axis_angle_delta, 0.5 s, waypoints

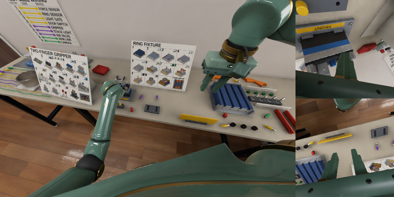R 307 -293 295, 0 0 -100, 43 90 0, 31. L 592 77 96, 75 8 -66, 36 78 51, 0. Base. Camera 126 -19 553, 59 -15 -80, -25 -97 0

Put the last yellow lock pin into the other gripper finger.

right position: 0.0 0.0 0.0; rotation: -0.47 0.86 0.21 0.1
left position: 0.3 -0.1 0.1
